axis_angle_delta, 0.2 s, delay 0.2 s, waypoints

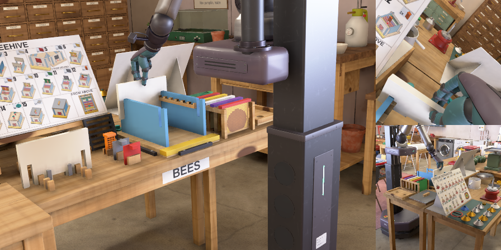R 578 36 194, 3 0 -100, 100 0 3, 7, tips 14 32 124, 23 54 126, 7 54 126, -10 43 56, -22 41 51. Base. Camera -789 969 501, 74 -62 -28, -65 -76 -5

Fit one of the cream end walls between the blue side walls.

position: 0.0 0.0 -5.1; rotation: 0.89 -0.44 -0.13 0.1; gripper: 0.0; thumb: 0.1 1.8 -0.6; index: -0.2 -0.8 -0.3; middle: -0.1 -0.9 -0.4; ring: 0.0 0.0 0.0; little: 0.1 -0.1 0.1
base: 0.0 0.1 0.0
